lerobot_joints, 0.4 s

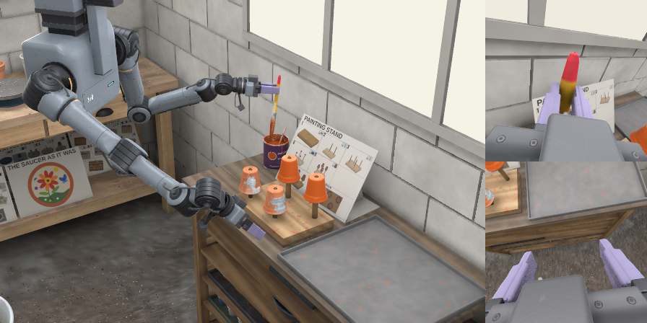R joints 57 1 48 46 -43 -88 -44, 734 -298 1177, 38 52 -76, 80 -59 0, 94. L joints -8 17 25 115 -5 -30 23, 547 528 1257, 93 36 -11, 37 -93 4, 20. Torso joints 725. Base. Camera 1303 -1848 2300, -31 82 -48, 94 35 -1
{"right_j1.pos": 57.1, "right_j2.pos": 0.6, "right_j3.pos": 48.5, "right_j4.pos": 45.6, "right_j5.pos": -43.0, "right_j6.pos": -87.9, "right_j7.pos": -43.5, "right_grip.pos": 100, "left_j1.pos": -7.8, "left_j2.pos": 16.8, "left_j3.pos": 25.2, "left_j4.pos": 115.0, "left_j5.pos": -5.4, "left_j6.pos": -30.0, "left_j7.pos": 22.9, "left_grip.pos": 21, "t1.pos": 724.6, "forward.pos": 0.0, "left.pos": 0.0, "turn_left.pos": 0.0}

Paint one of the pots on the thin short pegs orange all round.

{"right_j1.pos": 57.1, "right_j2.pos": 0.6, "right_j3.pos": 48.5, "right_j4.pos": 45.5, "right_j5.pos": -42.9, "right_j6.pos": -87.9, "right_j7.pos": -43.5, "right_grip.pos": 100, "left_j1.pos": -11.8, "left_j2.pos": 15.5, "left_j3.pos": 30.6, "left_j4.pos": 108.0, "left_j5.pos": -0.4, "left_j6.pos": -18.7, "left_j7.pos": 20.2, "left_grip.pos": 0, "t1.pos": 724.6, "forward.pos": 0.1, "left.pos": -0.1, "turn_left.pos": 0.0}
